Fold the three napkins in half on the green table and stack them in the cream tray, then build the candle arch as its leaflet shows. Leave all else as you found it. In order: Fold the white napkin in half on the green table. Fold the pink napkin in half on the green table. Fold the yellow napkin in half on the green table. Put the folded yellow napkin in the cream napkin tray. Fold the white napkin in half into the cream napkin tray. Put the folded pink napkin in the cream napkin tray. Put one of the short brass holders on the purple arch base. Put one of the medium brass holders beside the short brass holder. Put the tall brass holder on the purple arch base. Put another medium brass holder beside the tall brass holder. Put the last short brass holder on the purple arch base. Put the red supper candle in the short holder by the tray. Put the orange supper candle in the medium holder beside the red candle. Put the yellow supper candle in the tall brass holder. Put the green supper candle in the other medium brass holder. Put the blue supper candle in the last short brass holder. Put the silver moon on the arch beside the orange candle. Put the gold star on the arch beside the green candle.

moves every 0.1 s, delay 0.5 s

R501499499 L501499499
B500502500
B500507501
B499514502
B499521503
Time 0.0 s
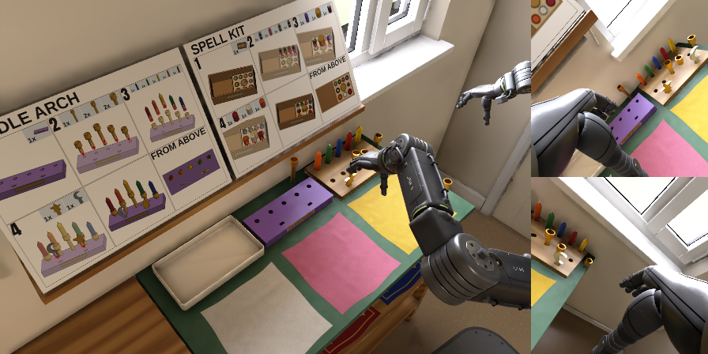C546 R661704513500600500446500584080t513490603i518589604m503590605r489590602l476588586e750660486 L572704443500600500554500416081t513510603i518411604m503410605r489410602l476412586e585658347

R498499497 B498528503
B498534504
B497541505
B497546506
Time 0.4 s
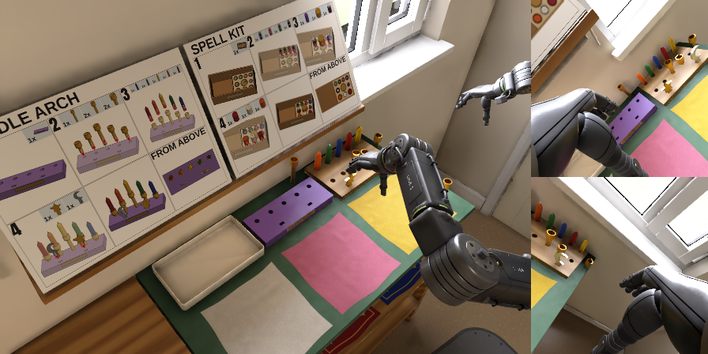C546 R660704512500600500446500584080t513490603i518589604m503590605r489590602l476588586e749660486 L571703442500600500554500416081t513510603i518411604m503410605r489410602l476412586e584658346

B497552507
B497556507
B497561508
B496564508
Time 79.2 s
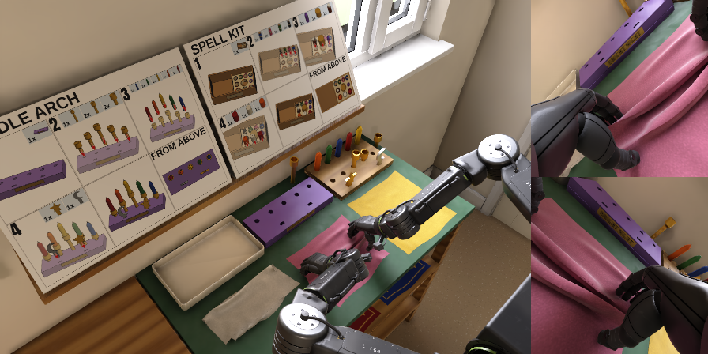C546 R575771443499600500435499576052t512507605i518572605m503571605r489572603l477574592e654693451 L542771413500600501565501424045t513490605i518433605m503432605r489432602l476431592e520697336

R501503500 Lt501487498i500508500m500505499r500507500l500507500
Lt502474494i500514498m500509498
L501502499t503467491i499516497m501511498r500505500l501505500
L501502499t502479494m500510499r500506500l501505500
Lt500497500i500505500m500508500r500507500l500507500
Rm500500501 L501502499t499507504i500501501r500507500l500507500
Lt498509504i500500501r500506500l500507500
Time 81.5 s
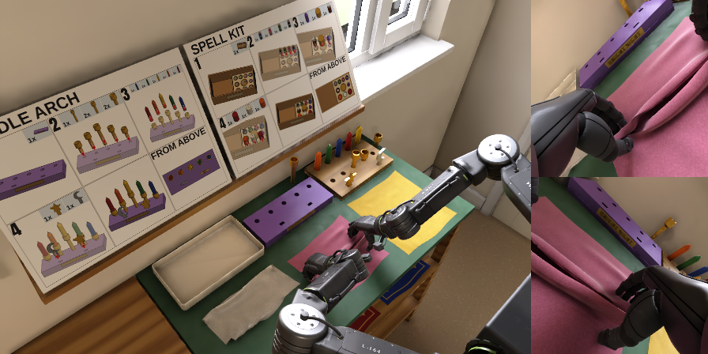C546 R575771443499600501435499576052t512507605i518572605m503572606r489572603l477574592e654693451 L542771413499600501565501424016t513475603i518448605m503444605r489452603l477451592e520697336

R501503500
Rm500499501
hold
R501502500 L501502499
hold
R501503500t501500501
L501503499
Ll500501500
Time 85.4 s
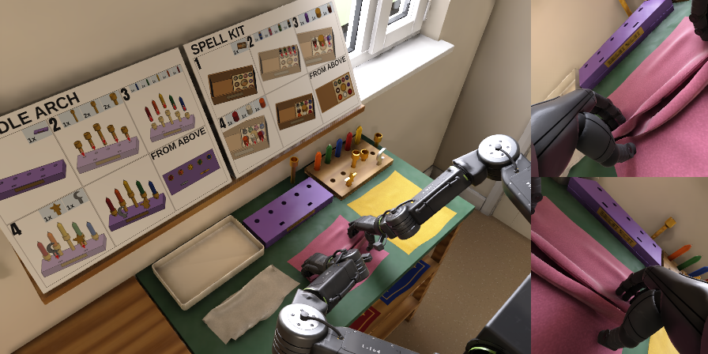C546 R575771443499600500435499576052t513507605i518572605m503572605r489572603l477574592e654693452 L542771413500600500565501424033t513483604i518437605m503437605r489437603l477436592e520697336

Lt501484497i500507499m500504499
hold
R501503500t501499499 Lt501493499r500502500l500502500
R501503499 Lt500501501m500502501r500503500l500503500
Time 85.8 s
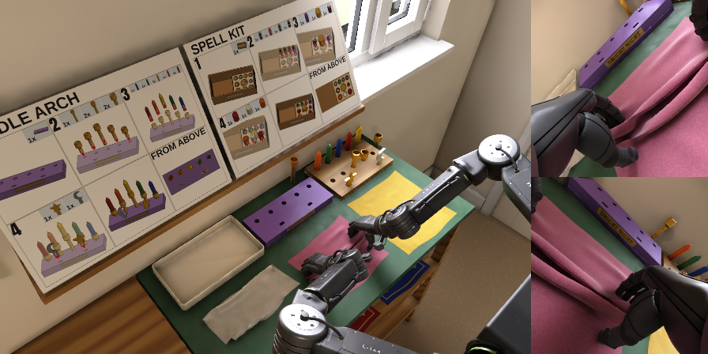C546 R576771443499600500435499576052t513507605i518572605m503572605r489572603l477574592e654693452 L542771413500600501565501424038t512486604i517436605m504434605r489437603l477435592e520697336

R501502499 Lt500504502i500503500l500503500
Lt499504501r500502500l500503500
Lt500503501r500502500
Lt500503501l500502500
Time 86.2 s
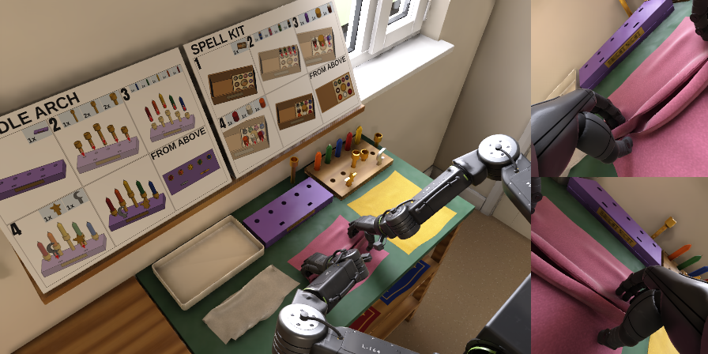C546 R575771443499600500435499576052t513507605i518572605m503571605r489572603l477574592e654693452 L542771413500600501565501424021t513472602i517439605m504438604r489441602l477439592e520697336

Rt500500501
R501503500m501501501
hold
R501502500 Lt500503500r500501500
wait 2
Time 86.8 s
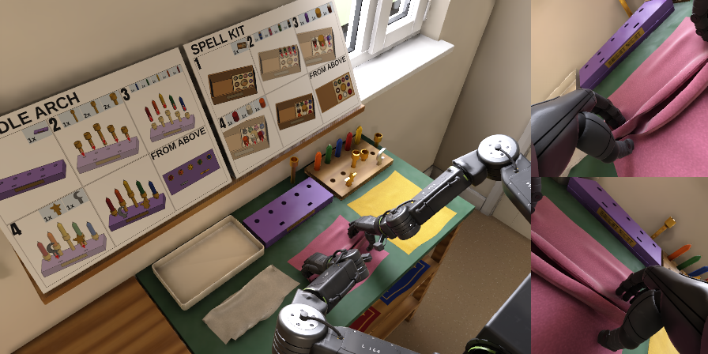C546 R575771443499600501435499576052t513507604i518572605m503572605r489572603l477574592e654693452 L542771413499600501565501424023t513475604i517440605m504439605r489445602l477444592e520697336

hold
hold
hold
hold
hold
Rt499499500m500501500
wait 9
Rt499499499
hold
hold
Rt499499500
R500503499
hold
hold
R501502500t499499501
hold
Lt500502501
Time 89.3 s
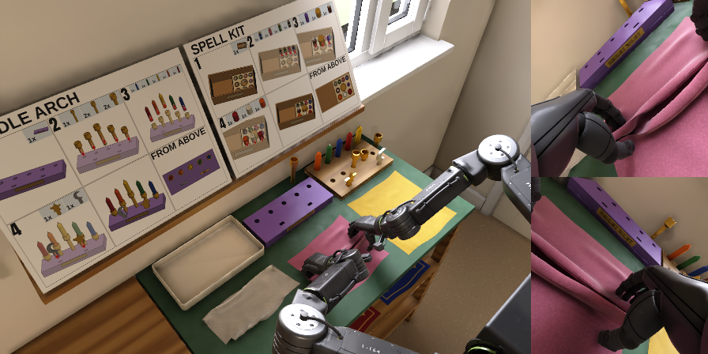C546 R575771443499600501435499576052t513507604i518572605m503572605r489572603l477574592e654693452 L542771413499600501565501424025t513477604i517441605m504438605r489446602l477444592e520697336

R501503500 Lt500503501i501500500r500498501l500498500
Lt500505501i500498500m500501500r500494501l500495500
Lt500506500m499500500r500493500l500493500
R501502500 Lt499507500i500498500
Lt499507500i500498500
Lt500506501
L500503498t500506502i500498501
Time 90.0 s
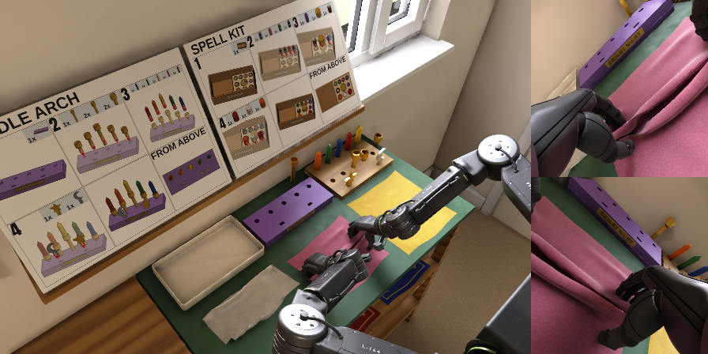C546 R575771443499600500435499576052t512507605i518572605m503572605r489572603l477574592e654693452 L542771413499600501565501424024t513477604i518441605m504438605r489445602l477443592e520697336

R501503500 Li500498501m500501501
Lt500506501
hold
L501503499t499507500
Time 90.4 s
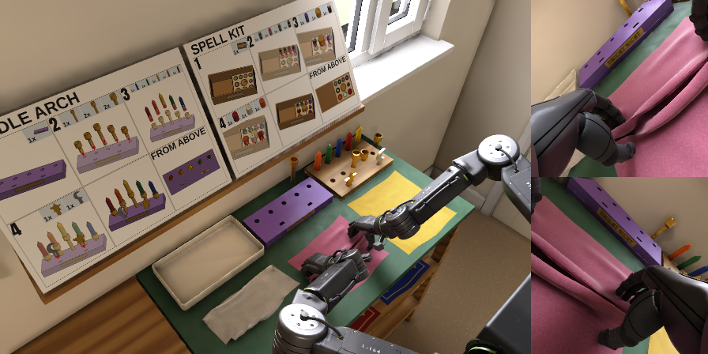C546 R575771443499600500435499576052t512507605i518572605m503572605r489572603l477574592e654693452 L542771413500600501565501424030t513481604i517440605m503438605r489439602l477437592e520697336

R501502500 Li501498500
Rt500498499
hold
Li500499500
R501502499m500500501 L501502498
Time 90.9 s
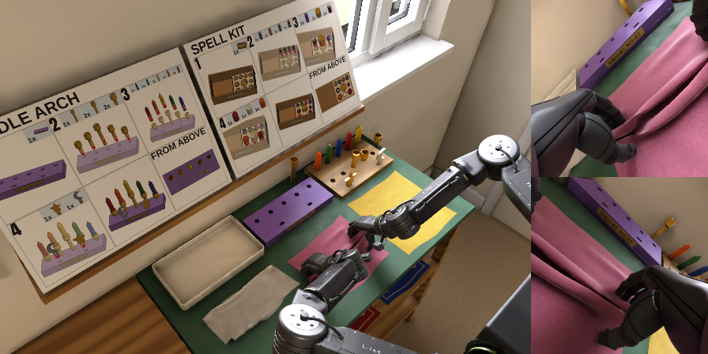C546 R575771443499600500435499576052t512507605i518572605m503572605r489572603l477574592e654693452 L542771413500600501565501424031t513482604i517439606m503439605r489439602l477437592e520697335

R501503499
Rt500499500
Li500501500
R501502500 L500503499t500495499i500503499m500502499r500505500l500505500
Rt500500501 Lt501488498i499506499m500504499l500506500
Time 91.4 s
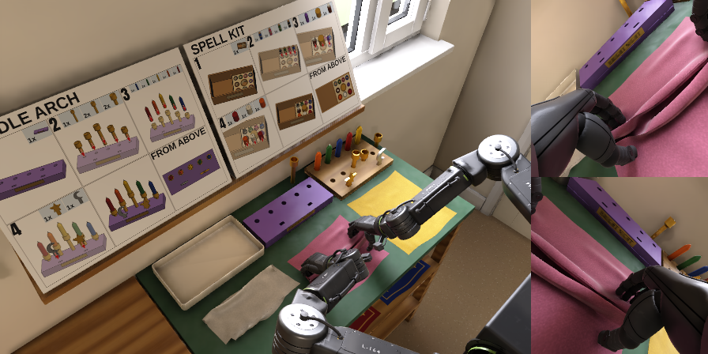C546 R575771443499600501435499576053t513506604i518572605m503572605r489572603l477574592e654693452 L542771413499600501565501424033t513484604i518438605m503439605r489439602l477437592e520697336

Lt501483497i499508499m500505499
R501503500
Lt501492499m500504500r500503500l500503500
Lt500500501m500504500r500504500l500504500
R501503499 L501503498t500504501i500501500r500504500
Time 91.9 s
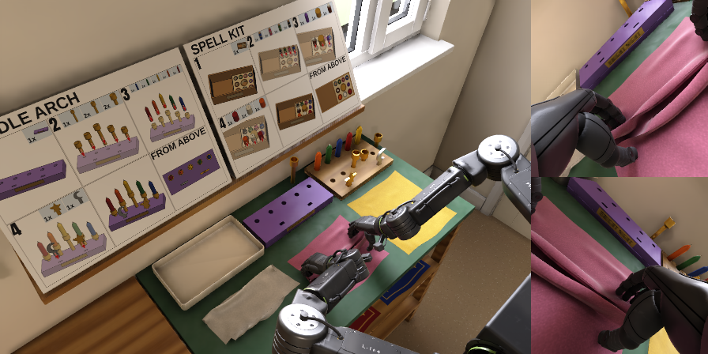C546 R575771443499600501435498576052t513506604i518572605m503572605r489572603l477574592e654693452 L542771413500600501565501424033t512485604i518439605m503439605r489441602l477439592e520697335

R501502499 Lt500505501r500503500l500503500
Lr500503500
Lt500503501
Lt499503501i500499501
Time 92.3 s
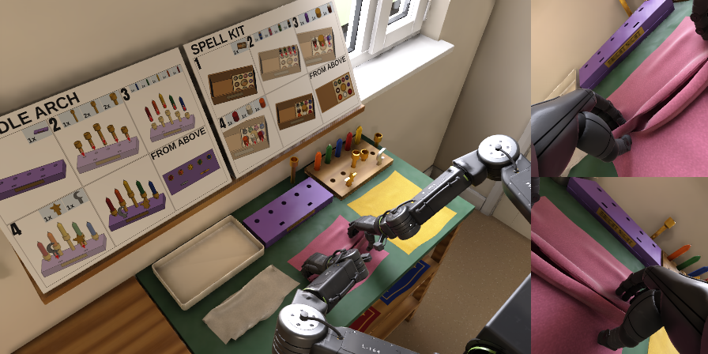C546 R575771443499600501435499576052t513507605i518572605m503572606r489572603l477574592e654693452 L542771413500600501565501424014t513470602i517445605m503442605r489444602l477443592e520697336

Lm500503500
hold
L501503498m500503500l500501500
Rm500500499
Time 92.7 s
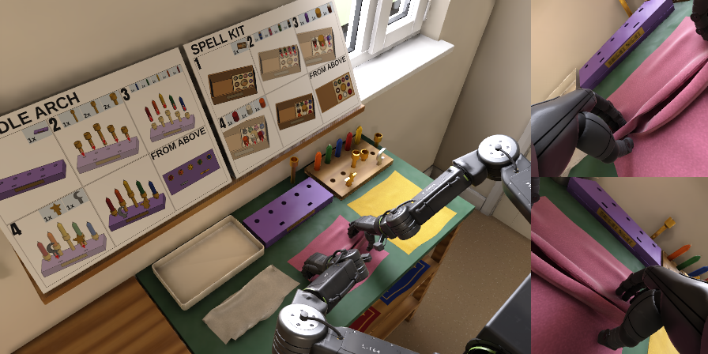C546 R575771443499600501435499576052t512507605i518572605m503572606r489572603l477574592e654693452 L542771413499600501565501424018t513474603i517446604m503442605r489450602l477447592e520697336

hold
L501502498
hold
L501503498
R501502500 Lr500501500
hold
Rt501498499
hold
L501502499
R501502500m500500501
Rt501499501
L501503498
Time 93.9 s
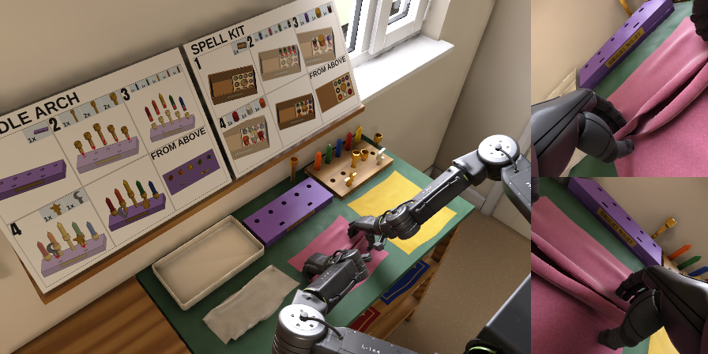C546 R575771443499600500435499576052t512507604i518572605m503572605r489572603l477574592e654693452 L542771413499600501565501424019t513476604i517446605m503443605r489451602l477449592e520697335

R501503500
hold
R501503500
R501502500
Lt500502500i501498500m500501500r500496500l500497500
Lt500504501i501496500m500499500r500492500l500493500
Lt500505501i500495500m500497500r500490500l500492500
L501502499l500493500
Lt500507501i500496501
Lt500508501i500496501m500497501
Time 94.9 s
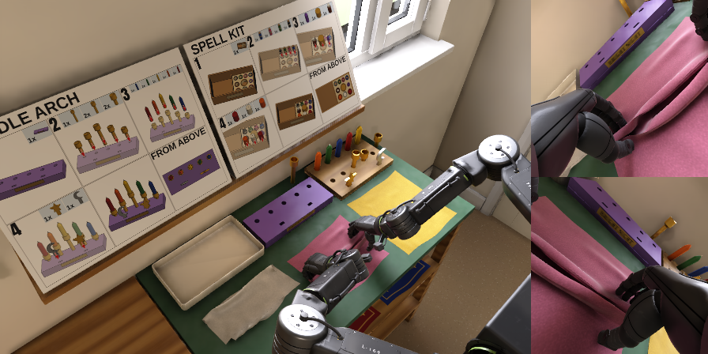C546 R575771443499600501435499576052t513507605i518572605m503572605r489572603l477574592e654693452 L542771413499600501565501424019t513476604i517446605m503443605r489451602l477449592e520697335

L501503499t500509501
Lt500508501
Lt500507501i500496501
R501503500 Lt500507501
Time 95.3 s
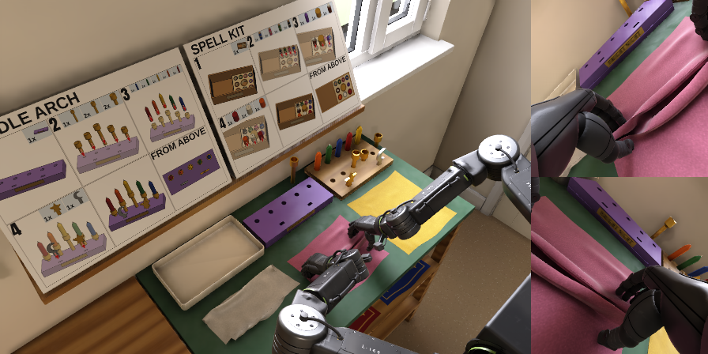C546 R575771443499600501435499576052t513507605i518572605m504572605r489572603l477574592e654693452 L542771413500600501565501424021t513475604i517443605m503442605r489441602l476440592e520697335

L500502499t500507501i501495501m501498501
Rm499501500 L500503499t500507501
R501502500 Li501495500
Rt500499500
Li500496500m500498500
